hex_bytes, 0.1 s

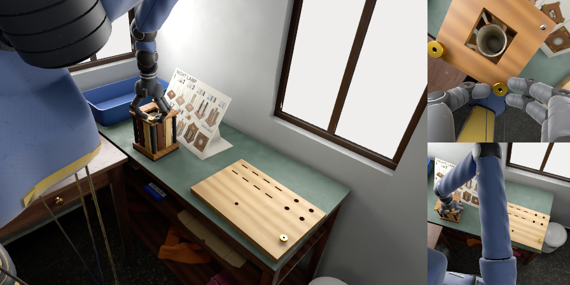R -222 646 1098, -1 100 0, 98 1 -20, 26, tips 0 -25 159, 15 24 160, -15 23 160. Camera 1611, 3 56 83, 100 -5 0

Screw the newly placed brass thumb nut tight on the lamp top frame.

7FB7F980180880457DD42800800800800800800800800800
